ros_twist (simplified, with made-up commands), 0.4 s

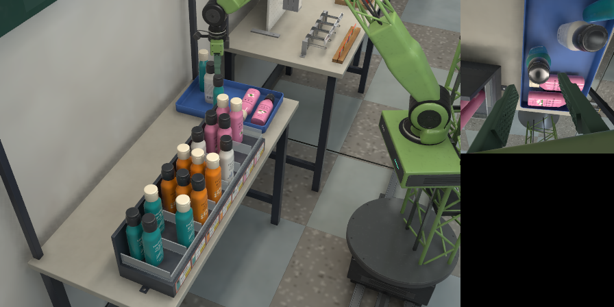R 820 -242 233, 0 0 -100, -5 -100 0, 58. Base. Camera 816 1525 1374, -2 -74 -67, -100 2 0

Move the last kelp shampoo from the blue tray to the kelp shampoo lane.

twist: {linear: {x: -0.001, y: -0.009, z: -0.023}, angular: {x: 0.00, y: 0.00, z: 0.01}}
gripper: {position: 0.058}
cmd_vel: {linear: {x: 0.000, y: 0.000}, angular: {z: 0.000}}
